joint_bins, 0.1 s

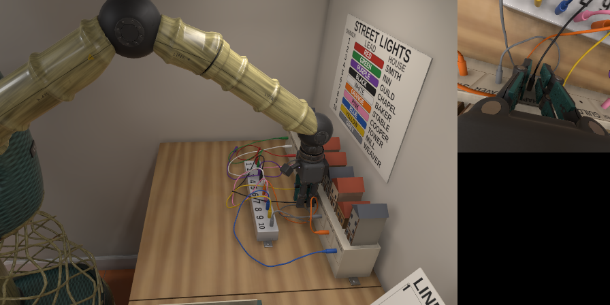R joints 125 5 -5 72 2 -52 5, 924 -332 84, 3 1 -100, 24 97 1, 19. Torso joints 558. Base. Camera 483 -939 718, 27 79 -55, 95 -32 1

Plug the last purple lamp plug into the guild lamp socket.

130 128 128 129 128 127 128 43 128 128 128 128
